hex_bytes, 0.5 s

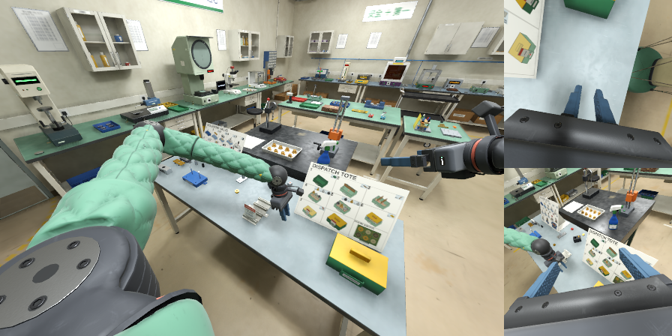R 400 232 375, -19 54 82, 97 -4 25, 110. L 151 617 501, 25 95 -19, -59 0 -81, 24. Base. Camera 757, 0 57 82, 100 0 0

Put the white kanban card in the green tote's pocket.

7FE8068048008008000002B18C85E98097E6805C74800800800
